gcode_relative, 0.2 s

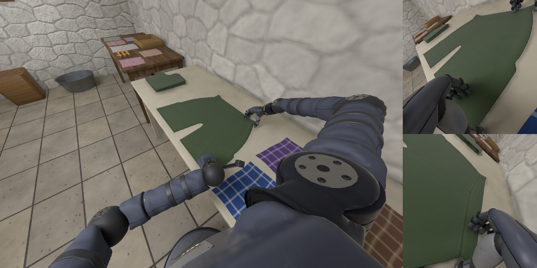R 454 -671 816, 5 -1 -100, 99 -10 5, 69, tips 15 4 124, 21 88 125, 4 88 125, -12 88 121, -28 90 109. L 339 -263 816, 0 -15 -99, -93 35 -5, 68, tips 15 -5 124, 21 -88 126, 4 -88 125, -12 -89 121, -28 -90 109. Base. Head -35 48. Camera 114 -45 1403, 55 -38 -74, -57 -82 0

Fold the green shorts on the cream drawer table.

T1 G91 G1 X2.1 Y-0.1 Z-0.3 A0.0 B0.0 C0.0 S43.3
T1 M100 (thumb) 1.0 17.3 -1.5
T1 M100 (index) 0.0 -9.1 0.0
T1 M100 (middle) 0.0 -4.0 -0.5
T1 M100 (ring) 0.0 -2.9 0.0
T1 M100 (little) 0.0 -2.0 0.0
T2 G91 G1 X2.0 Y-0.5 Z-0.1 A0.0 B0.0 C0.0 S42.6
T2 M100 (thumb) 1.4 -18.3 -2.0
T2 M100 (index) 0.0 8.0 -0.5
T2 M100 (middle) 0.0 4.8 -0.5
T2 M100 (ring) 0.0 1.5 0.0
T2 M100 (little) 0.0 1.5 0.0
